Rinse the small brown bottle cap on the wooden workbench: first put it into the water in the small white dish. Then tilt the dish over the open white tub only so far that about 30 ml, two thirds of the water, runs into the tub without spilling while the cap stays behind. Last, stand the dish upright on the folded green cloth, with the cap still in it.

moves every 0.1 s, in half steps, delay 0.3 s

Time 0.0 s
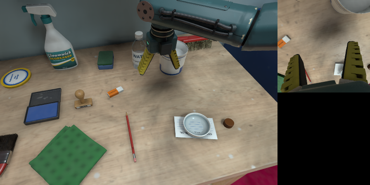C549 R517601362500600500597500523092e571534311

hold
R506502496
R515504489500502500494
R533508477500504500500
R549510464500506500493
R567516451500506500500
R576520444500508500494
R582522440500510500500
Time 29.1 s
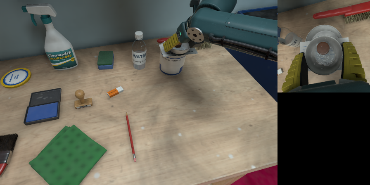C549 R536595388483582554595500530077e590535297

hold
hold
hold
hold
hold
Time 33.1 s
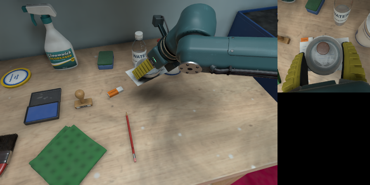C549 R503595354459582540570500572077e593535300

R423518422497466501500
R425522423497466501500
R425526423497466501500
R425528423498468499500
R425528425500468500500
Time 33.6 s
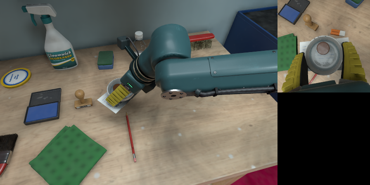C549 R483599333449582526545499589077e583535302

R427528424500468500500
R427530424497468501500
R428530426497468501500
R437532436500472500500
R449536450500478500500
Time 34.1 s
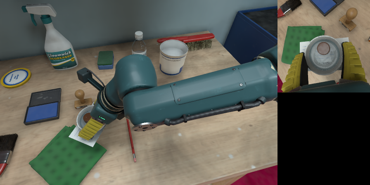C549 R463607312444582510517500599077e565533300

R466536467498484499500
R481532482498492499500
R494526493
R497516497
R499508502
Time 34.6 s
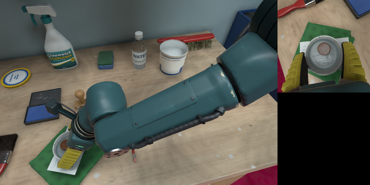C549 R452617300443582500499500600077e545525295

hold
R502502501500498500500
hold
hold
R502502501500500500513
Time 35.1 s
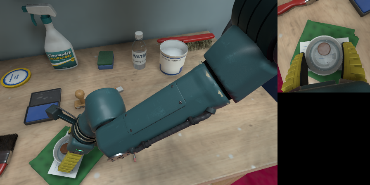C549 R451619300443582499499500600077e540522295

hold
hold
hold
hold
R504492501
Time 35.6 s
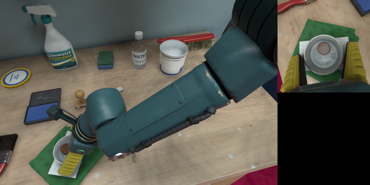C549 R452619300443582499498500600092e540522295

R513480501
R528464500
R537450500
R541442499e588536511
R539442498e575526511
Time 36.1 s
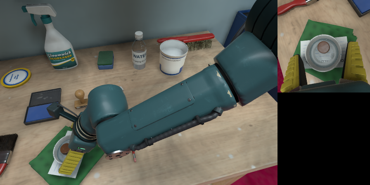C549 R454615300443582499498500600092e551528296

R530456499e553516508
R519472501e530506506
R508488501e512502503
R500496500e502500501
Re500500500
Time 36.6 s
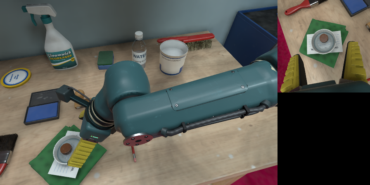C549 R464602300443582499498500600092e569534299

hold
hold
hold
hold
hold
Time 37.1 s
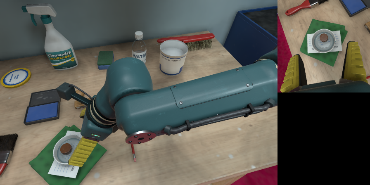C549 R464602300443582499498500600092e569534299

hold
hold
hold
hold
hold
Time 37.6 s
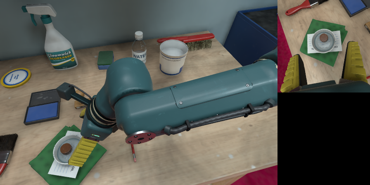C549 R464602300443582499498500600092e569534299

hold
hold
hold
hold
hold
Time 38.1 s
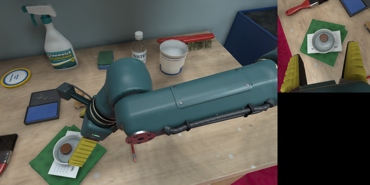C549 R464602300443582499498500600092e569534299

done
